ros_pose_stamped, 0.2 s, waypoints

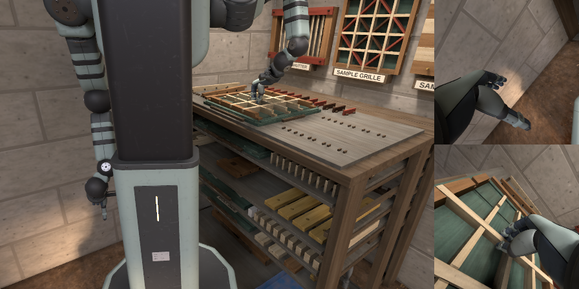R 328 -354 874, 5 7 -100, 91 41 7, 4, tips 12 30 104, 20 46 105, 4 48 105, -8 36 47. L 155 257 490, 7 3 -100, -90 -42 -7, 81, tips 13 10 103, 18 -89 104, 3 -89 105, -11 -90 102. Base. Camera -739 -89 1150, 91 -9 -40, -9 -100 3
right_pose: {position: {x: 0.3282, y: -0.3541, z: 0.8737}, orientation: {x: 0.544, y: 0.838, z: 0.041, w: 0.002}}
right_gripper: {position: 0.0037}
right_thumb: {thumb_x: 0.0125, thumb_y: 0.0304, thumb_z: 0.1044}
right_index: {index_x: 0.0195, index_y: 0.0458, index_z: 0.1055}
right_middle: {middle_x: 0.0038, middle_y: 0.0477, middle_z: 0.1045}
right_ring: {ring_x: -0.0084, ring_y: 0.0358, ring_z: 0.0466}
left_pose: {position: {x: 0.1552, y: 0.2572, z: 0.4904}, orientation: {x: -0.842, y: 0.538, z: -0.019, w: 0.032}}
left_gripper: {position: 0.0806}
left_thumb: {thumb_x: 0.0126, thumb_y: 0.0103, thumb_z: 0.1033}
left_index: {index_x: 0.0178, index_y: -0.0890, index_z: 0.1043}
left_middle: {middle_x: 0.0034, middle_y: -0.0895, middle_z: 0.1053}
left_ring: {ring_x: -0.0106, ring_y: -0.0901, ring_z: 0.1021}
base: {forward: 0.0000, left: 0.0000, turn_left: 0.000}

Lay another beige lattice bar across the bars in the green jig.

right_pose: {position: {x: 0.3301, y: -0.3544, z: 0.8754}, orientation: {x: 0.544, y: 0.838, z: 0.041, w: 0.002}}
right_gripper: {position: 0.0000}
right_thumb: {thumb_x: 0.0130, thumb_y: 0.0354, thumb_z: 0.1024}
right_index: {index_x: 0.0190, index_y: 0.0438, index_z: 0.1045}
right_middle: {middle_x: 0.0040, middle_y: 0.0452, middle_z: 0.1036}
right_ring: {ring_x: -0.0084, ring_y: 0.0358, ring_z: 0.0465}
left_pose: {position: {x: 0.1556, y: 0.2573, z: 0.4904}, orientation: {x: -0.842, y: 0.538, z: -0.019, w: 0.032}}
base: {forward: 0.0000, left: 0.0001, turn_left: 0.000}
